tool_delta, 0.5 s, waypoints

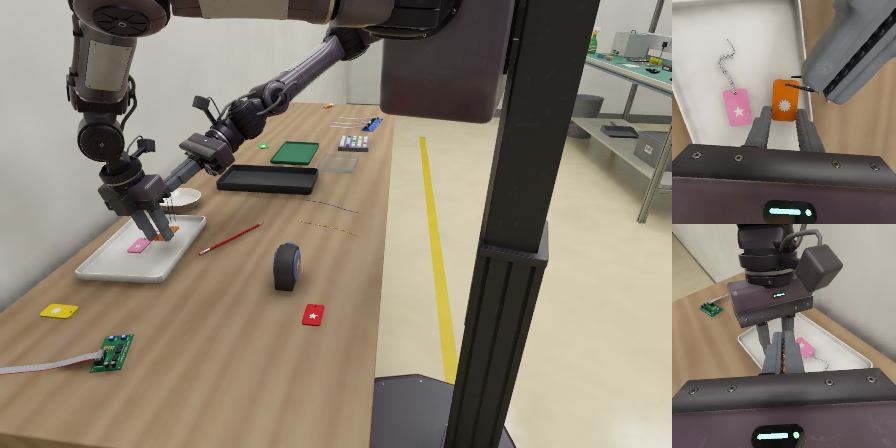R -316 327 795, -61 43 -66, -73 0 68, 2. L -337 410 748, 22 96 18, 94 -16 -31, 29. Base. Camera 456, 0 46 89, 100 -1 0

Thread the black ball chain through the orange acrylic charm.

R500500500500500500504 L502500493500500499497 B500500500
